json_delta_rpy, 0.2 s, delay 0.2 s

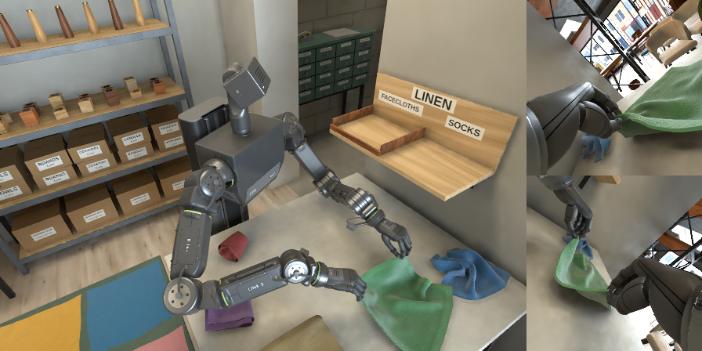R 530 -144 118, 38 22 -90, 77 47 44, 1, tips 13 37 101, 17 49 104, 3 51 104, -11 49 102, -23 50 92. L 591 59 105, 43 -7 -90, -89 15 -43, 2, tips 13 -35 102, 18 -50 105, 3 -50 105, -11 -46 102, -23 -47 92. Base. Camera 686 -679 907, -52 63 -58, 80 59 -8

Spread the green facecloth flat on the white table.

{"right": {"position": {"x": -0.4, "y": -0.5, "z": 19.9}, "grip": 0.00}, "left": {"position": {"x": -0.6, "y": -0.6, "z": 19.8}, "grip": 0.00}}
